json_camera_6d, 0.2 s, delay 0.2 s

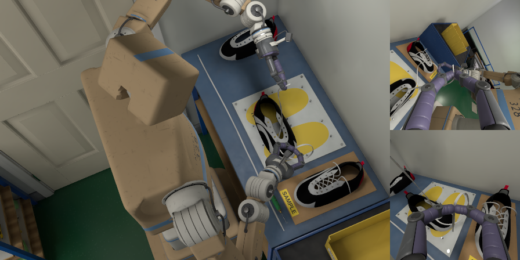R 328 61 1553, 58 -47 66, 75 62 -22, 0, tips 0 -8 130, 0 5 131. L 267 -137 1447, 37 93 -7, -45 12 -89, 0, tips 0 5 147, 0 -7 148. Base. Camera 1660, -12 -41 -90
{"right": {"position": [0.328, 0.061, 1.553], "rotation": [0.302, -0.627, -0.719, 0.754, 0.618, -0.223], "gripper": 0.000, "thumb": [0.000, -0.008, 0.130], "index": [0.000, 0.005, 0.131]}, "left": {"position": [0.267, -0.137, 1.447], "rotation": [0.812, -0.361, -0.457, -0.448, 0.115, -0.887], "gripper": 0.000, "thumb": [0.000, 0.005, 0.147], "index": [0.000, -0.007, 0.148]}, "base": [0.000, 0.000, 0.000]}

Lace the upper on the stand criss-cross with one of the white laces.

{"right": {"position": [0.345, 0.006, 1.506], "rotation": [0.480, -0.279, -0.831, 0.768, 0.593, 0.244], "gripper": 0.000, "thumb": [0.000, -0.002, 0.127], "index": [0.000, -0.004, 0.126]}, "left": {"position": [0.268, -0.136, 1.447], "rotation": [0.813, -0.362, -0.457, -0.448, 0.114, -0.887], "gripper": 0.000, "thumb": [0.000, -0.008, 0.141], "index": [0.000, 0.014, 0.137]}, "base": [0.000, 0.000, 0.000]}
